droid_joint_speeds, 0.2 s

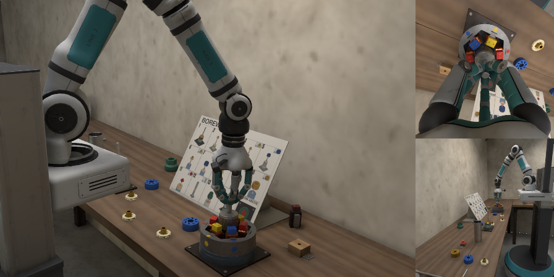R joints 33 19 127 2 34 -86, 404 -215 165, 0 2 -100, 61 79 1, 9, tips 0 -12 146, 13 -4 147, 8 11 147, -7 10 147, -11 -4 146. Torso joints 724. Base. Camera -412 -896 638, 70 66 -28, 69 -72 2

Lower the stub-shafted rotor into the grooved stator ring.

[0.01, 0.06, 0.00, 0.00, -0.06, -0.01, 1.00, 0.000, 0.000, 0.000, 0.000, 0.000, 0.000, 0.000, 0.000, 0.000, 0.000, 0.000, 0.000, 0.000, 0.000, 0.000, 0.000, 0.000, 0.000, 0.00]
